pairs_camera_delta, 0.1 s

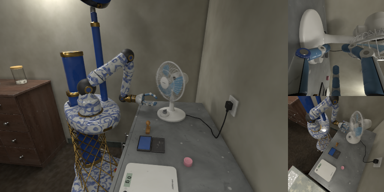R 84 38 1088, 98 10 -18, -8 -62 -78, 51, tips 0 -23 147, 20 12 147, -47 27 147. Camera 1350, -1 -92 -38

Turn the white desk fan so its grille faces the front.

position x=+23 y=+2 z=-6 grip=-1 thumb thumb_x=+0 thumb_y=+0 thumb_z=+1 index index_x=+0 index_y=+0 index_z=+0 middle middle_x=+0 middle_y=+0 middle_z=+0
